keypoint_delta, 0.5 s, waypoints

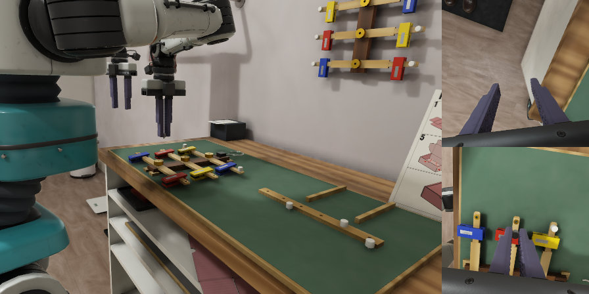R -174 190 960, 0 100 -1, 81 0 58, 12. L -391 140 1223, 0 100 0, 91 0 -42, 54. Base. Camera 279, 1 23 97, 100 -4 0

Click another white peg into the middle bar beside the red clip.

R495500506510501509490501495 L500500500
